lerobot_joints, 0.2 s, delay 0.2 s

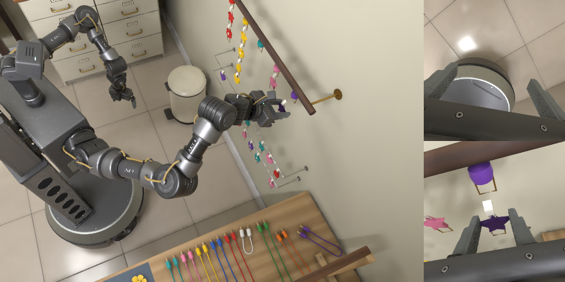R joints 150 64 -110 76 -75 -15 -65, 586 -649 1189, 82 -34 -47, -38 -93 0, 44. L joints 92 12 -130 111 -52 -11 -152, 420 131 577, 0 0 -100, 39 -92 0, 110. Torso joints 528. Base. Camera -29 -882 2085, 36 30 -88, 70 -71 4
{"right_j1.pos": 149.9, "right_j2.pos": 63.8, "right_j3.pos": -110.0, "right_j4.pos": 76.5, "right_j5.pos": -75.0, "right_j6.pos": -14.5, "right_j7.pos": -65.3, "right_grip.pos": 40, "left_j1.pos": 92.0, "left_j2.pos": 11.6, "left_j3.pos": -129.5, "left_j4.pos": 110.6, "left_j5.pos": -52.2, "left_j6.pos": -10.9, "left_j7.pos": -152.5, "left_grip.pos": 100, "t1.pos": 528.4, "forward.pos": 0.0, "left.pos": 0.0, "turn_left.pos": 0.0}

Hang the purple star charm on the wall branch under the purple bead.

{"right_j1.pos": 146.8, "right_j2.pos": 61.3, "right_j3.pos": -110.3, "right_j4.pos": 70.1, "right_j5.pos": -71.1, "right_j6.pos": -13.2, "right_j7.pos": -68.5, "right_grip.pos": 39, "left_j1.pos": 92.0, "left_j2.pos": 11.6, "left_j3.pos": -129.5, "left_j4.pos": 110.7, "left_j5.pos": -52.2, "left_j6.pos": -10.9, "left_j7.pos": -152.4, "left_grip.pos": 100, "t1.pos": 528.4, "forward.pos": 0.0, "left.pos": 0.0, "turn_left.pos": 0.0}
